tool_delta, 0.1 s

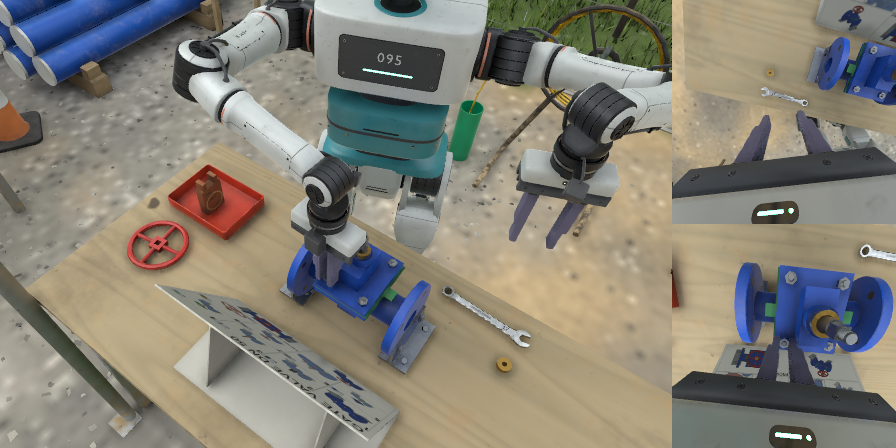R 3 793 512, 0 100 0, 79 0 -62, 16. L 351 646 502, 0 100 0, -97 0 24, 50. Base. Camera 962, 2 78 63, 100 -3 0

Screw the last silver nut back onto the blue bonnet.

R500499501500500557484 L500500500 B500500500
